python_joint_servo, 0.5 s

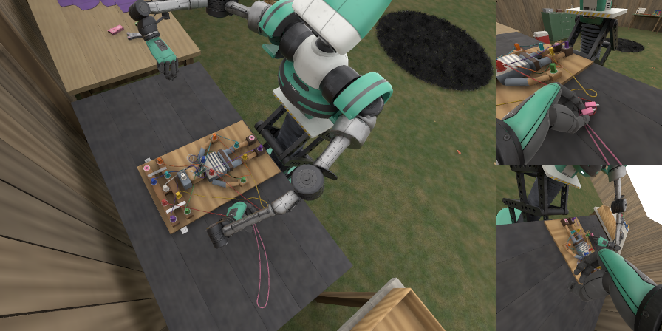R joints 75 72 -60 86 122 -95 -99, 453 -345 224, 19 8 -98, -39 92 0, 11, tips 22 31 124, 21 63 126, 5 50 120, -9 33 67, -20 34 60. L joints 74 23 -99 35 117 -110 -100, 420 260 0, -52 34 -79, 56 83 -1, 3, tips 21 -34 125, 21 -61 126, 5 -43 116, -9 -33 67, -20 -34 60. Torso joints 281. Base. Camera 671 409 928, -34 -33 -88, -83 55 12
right.servo_j([1.307, 1.252, -1.050, 1.502, 2.126, -1.661, -1.735])
right.gripper.move(0.011)
right.move_thumb(0.022, 0.031, 0.124)
right.move_index(0.021, 0.063, 0.126)
right.move_middle(0.005, 0.050, 0.120)
right.move_ring(-0.009, 0.033, 0.067)
right.move_little(-0.020, 0.034, 0.060)
left.servo_j([1.286, 0.407, -1.724, 0.606, 2.043, -1.922, -1.743])
left.gripper.move(0.003)
left.move_thumb(0.021, -0.034, 0.125)
left.move_index(0.021, -0.061, 0.126)
left.move_middle(0.005, -0.043, 0.116)
left.move_ring(-0.009, -0.033, 0.067)
left.move_little(-0.020, -0.034, 0.060)
torso.move(0.281)
base.move(0.000, 0.000, 0.000)

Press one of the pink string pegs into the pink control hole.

right.servo_j([1.308, 1.250, -1.050, 1.500, 2.124, -1.662, -1.734])
right.move_little(-0.019, 0.034, 0.060)
left.servo_j([1.283, 0.398, -1.725, 0.588, 2.041, -1.924, -1.752])
left.gripper.move(0.000)
left.move_thumb(0.022, -0.040, 0.123)
left.move_index(0.020, -0.054, 0.125)
left.move_middle(0.005, -0.045, 0.117)
left.move_ring(-0.009, -0.033, 0.068)
left.move_little(-0.019, -0.035, 0.060)
